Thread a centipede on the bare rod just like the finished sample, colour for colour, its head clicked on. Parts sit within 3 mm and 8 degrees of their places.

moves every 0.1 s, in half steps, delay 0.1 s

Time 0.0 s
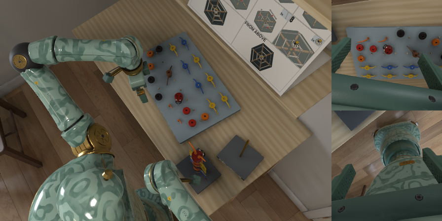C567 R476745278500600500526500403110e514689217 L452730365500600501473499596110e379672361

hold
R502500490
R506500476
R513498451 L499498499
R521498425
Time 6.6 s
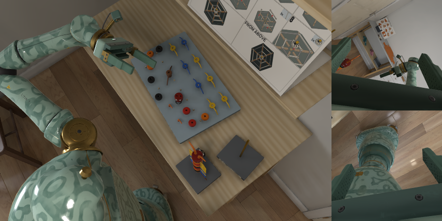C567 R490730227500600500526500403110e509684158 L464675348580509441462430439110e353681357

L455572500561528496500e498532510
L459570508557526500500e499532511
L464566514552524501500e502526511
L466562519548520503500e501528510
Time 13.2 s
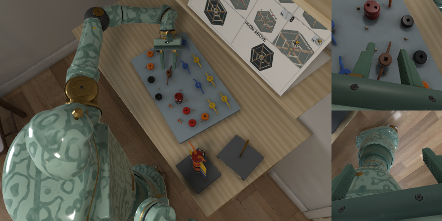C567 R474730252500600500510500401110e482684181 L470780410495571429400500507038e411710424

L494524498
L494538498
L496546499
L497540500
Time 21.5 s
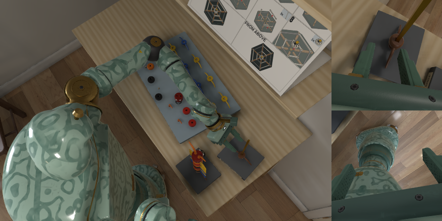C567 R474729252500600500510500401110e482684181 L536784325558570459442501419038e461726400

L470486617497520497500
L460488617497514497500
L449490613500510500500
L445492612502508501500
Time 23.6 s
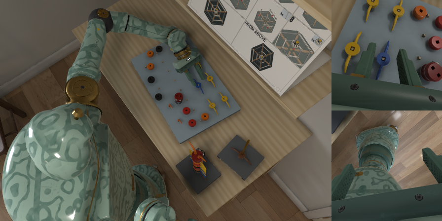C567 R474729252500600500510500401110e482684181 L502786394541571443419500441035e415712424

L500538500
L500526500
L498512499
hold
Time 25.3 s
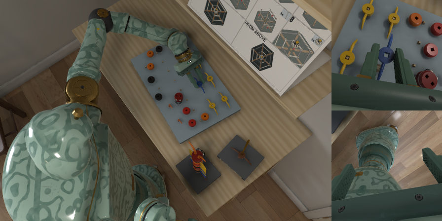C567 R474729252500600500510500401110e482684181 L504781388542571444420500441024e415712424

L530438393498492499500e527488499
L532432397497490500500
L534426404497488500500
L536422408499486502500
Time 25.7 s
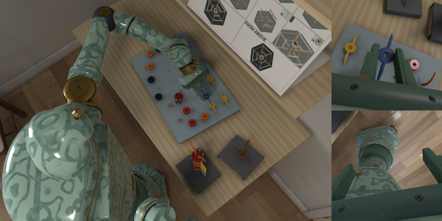C567 R474730252500600500510500401110e482684181 L510767366546571446424500436024e420709423

L539416413500486500500
L540414416500486500500
L541412420498486499500
L543412422500486500500
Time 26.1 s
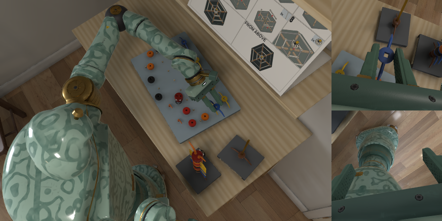C567 R474730252500600500510500401110e482684181 L519750348551571451431500428024e433706421

L550418419499486502500
L558428416500488500500e590454447
L566448412500490500500
L572468411500492500500
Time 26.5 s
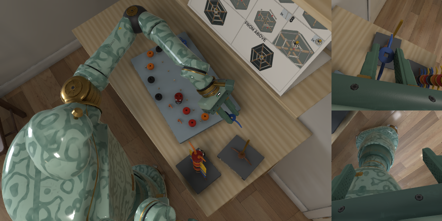C567 R474729252500600500510500401110e482684181 L531733330555571456438500422024e451698411

L573500420
L569522435
L548532459
L526528480
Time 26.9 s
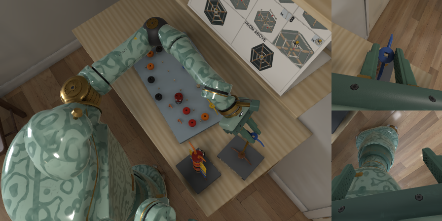C567 R474730252500600500510500401110e482684181 L546734314556571458440500420024e468696396

L509516495
hold
hold
hold
L488502506
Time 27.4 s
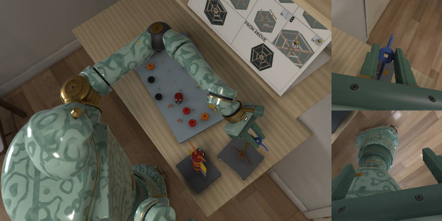C567 R474730252500600500510500401110e482684181 L548737313557571458440500420024e471698392

L474502510
L468504510
L474506510
L483510505
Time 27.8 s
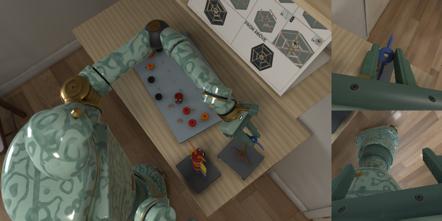C567 R474730252500600500510500401110e482684181 L544737314557571458440500420024e469698395

L496512502
L500516500
L498518499
L497532500
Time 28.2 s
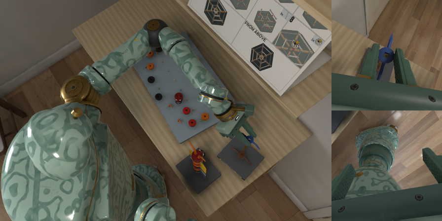C567 R474730252500600500510500401110e482684181 L542740315556571457439500420024e468700397

L500546500
L502566501
L502582501e504540498
L502594501e503546497
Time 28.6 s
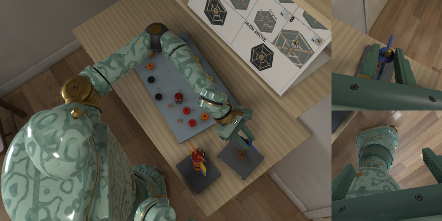C567 R474729252500600500510500401110e482684181 L542750315556571457439500420024e468705397

L503596503500498500500e502550494
L502592501
L502596501
L502584501
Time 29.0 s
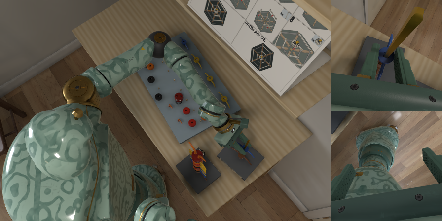C567 R474729252500600500510500401110e482684181 L542770315556571457440500420024e469715395

L502566501
L502544501
L500528503500500500511
L500512503
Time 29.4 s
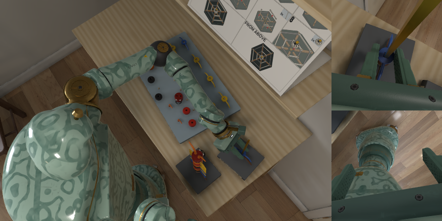C567 R474729252500600500510500401110e482684181 L542784314556571457439500420024e468724393

hold
L500498500
hold
hold
L489492507
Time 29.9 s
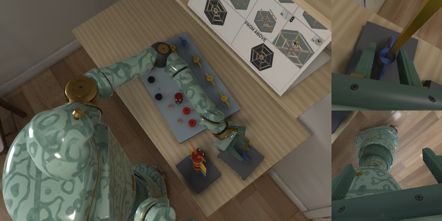C567 R474729252500600500510500401110e482684181 L542786315556571457440500420036e468725393

L476482517500500500507
L453472536e465476546
L433466554500502500500
L416470568500514500500
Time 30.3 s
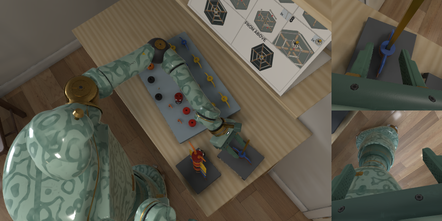C567 R474730252500600500510500401110e482684181 L537783319557571458440500420043e464723398

L404478577500526500500
L399482580500532500500
L399484580499530502500
L399486577499524502500
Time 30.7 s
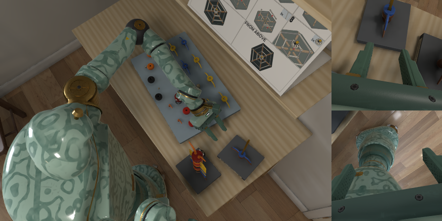C567 R474730252500600500510500401110e482684181 L518777335550571450429501430043e446715414

L399488577500520500500
L396494578500516500500
L396498578500514500500
L397504579500512500500
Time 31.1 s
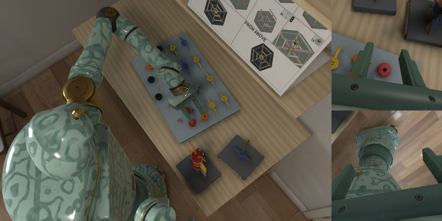C567 R474730252500600500510500401110e482684181 L496775352542571443419500441043e419709424

L397508579499510502500e368492491
L399514580499506502500e373498482
L402520580500506500500
L411524575
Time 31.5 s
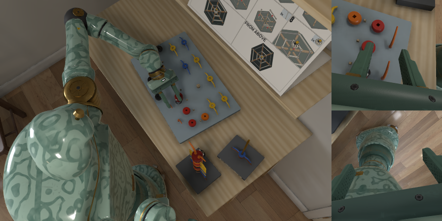C567 R474730252500600500510500401110e482684181 L474777369538571441416500446043e391708422

L423528564
L450530542499502502500
L475530521
L492518509
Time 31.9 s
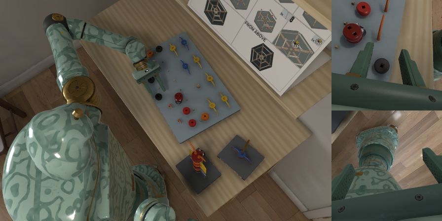C567 R474729252500600500510500401110e482684181 L459782381537570439415500448043e376707417

L497506503
hold
hold
L500510500
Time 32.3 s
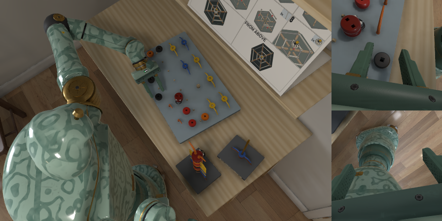C567 R474729252500600500510500401110e482684181 L457784383536570439414499448043e376707417

L500522503501500498500
L500536503
L502542501
L502536501
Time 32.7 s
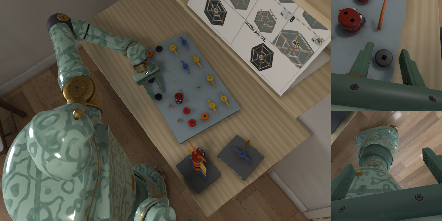C567 R474729252500600500510500401110e482684181 L458790383536570439414500449043e378708418

L500524500
L497512500
hold
hold
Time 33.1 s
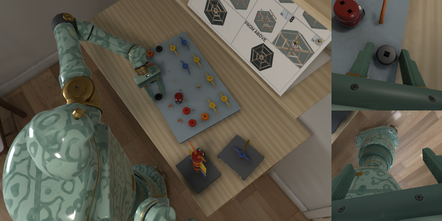C567 R474729252500600500510500401110e482684181 L458795383537571439414500449043e382709419

L500500500500500500482
Le506492502
hold
hold
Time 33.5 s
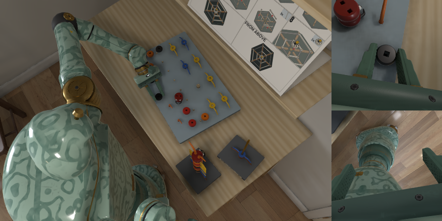C567 R474729252500600500510500401110e482684181 L458795383537571439414500449031e382709420

hold
hold
L500484500500500500490
L503468497
L511446486
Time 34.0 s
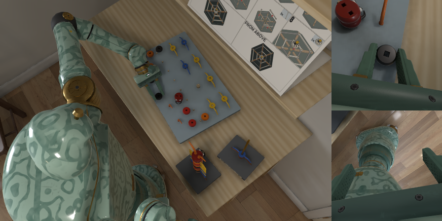C567 R474730252500600500510500401110e482684181 L458793383537571439414500448031e382708420

L527428470
L550428451500502500500
L569436430498504499500
L580442423
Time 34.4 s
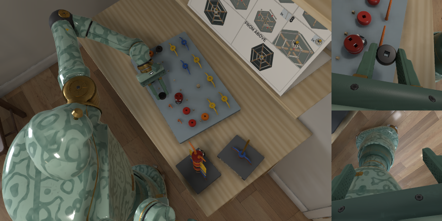C567 R474729252500600500510500401110e482684181 L466779375536571439414500449031e382705420

L581442422498502499500
L580440423
L580440423498500499500
L582440425498498499500
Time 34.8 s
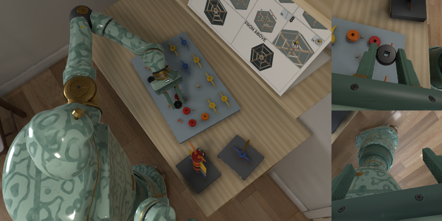C567 R474729252500600500510500401110e482684181 L484767359535570438413500450031e399707424

L582440427
L584438429500494500500e614490487
L581436429500492500500
L582436430502488501500
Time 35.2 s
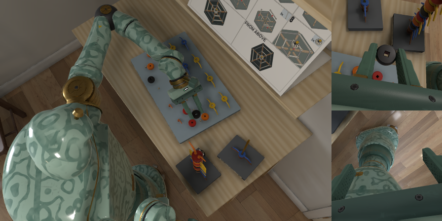C567 R474729252500600500510500401110e482684181 L502754343537570439415500448031e423707423

L584436432502486501500
L587438431502484501500
L588442432500480500500
L592450431501472498500
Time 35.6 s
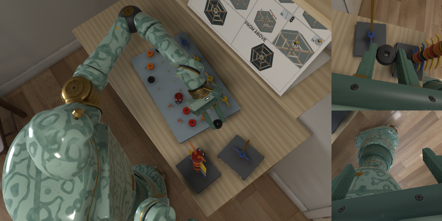C567 R474730252500600500510500401110e482684181 L520741328542571444420499440031e446702415

L595460433501468498500
L592476438498468499500e579474425
L584492447498470499500e565480426
L559508465500482497500
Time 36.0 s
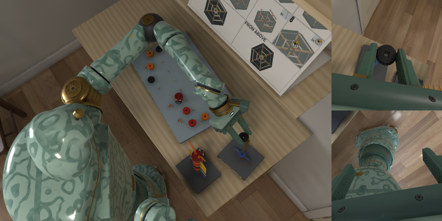C567 R474730252500600500510500401110e482684181 L539734314553571454435499424031e465696400

L532514482
L513516497501498498500
L504506501
hold
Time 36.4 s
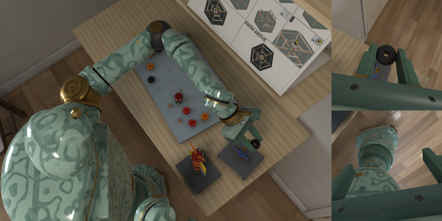C567 R474730252500600500510500401110e482684181 L546736310556571457439500421031e471696392

hold
hold
hold
L493500512500498500500
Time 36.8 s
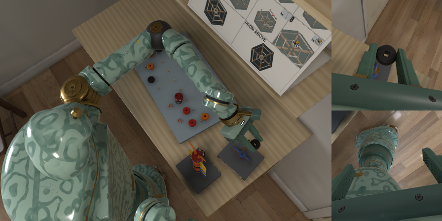C567 R474730252500600500510500401110e482684181 L546736310556571457439500421031e471696392

L484500520500496500500
L480500525
L482502522499498502500
L490506512
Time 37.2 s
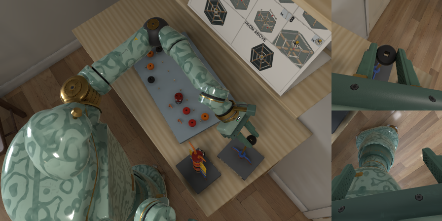C567 R474729252500600500510500401110e482684181 L543736314557571458441500419031e469696395

L496510502
L498514499
L500518500
L500530500
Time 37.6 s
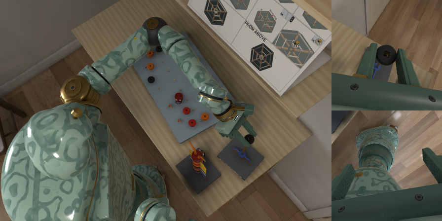C567 R474730252500600500510500401110e482684181 L542739315557571458441499419031e468697397

L500544500
L500564500
L500582500
L502590501501498498500
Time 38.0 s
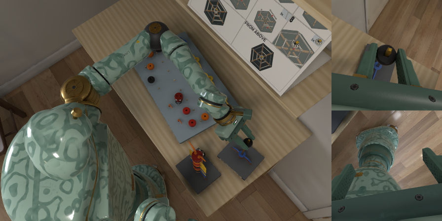C567 R474730252500600500510500401110e482683181 L542751315556571458441499419031e468702397

L500592503e504548495
L502594501e502550494
L502590501e502552491
L502576501e499546492
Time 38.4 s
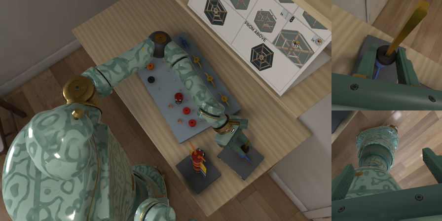C567 R474729252500600500510500401110e482684181 L542770315557571459441500419031e469713395

L502564501e499540492
L502542501e498526493
L502526501500498500512e498514496
L502512501
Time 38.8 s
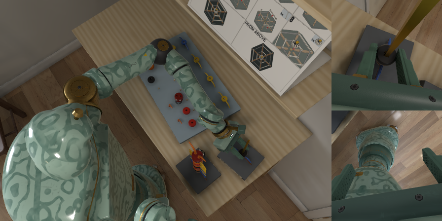C567 R474729252500600500510500401110e482684181 L542782315557571459441500419032e469721393

L500504500
hold
hold
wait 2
L489492507
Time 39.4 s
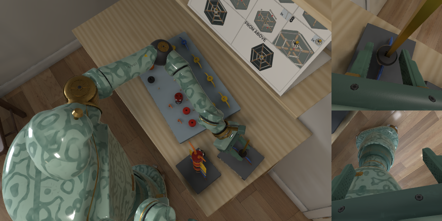C567 R474729252500600500510500401110e482684181 L542783315557571459442500419043e469722393

L478484518
L460478540
L450478562500502500500
L447490588500512500500
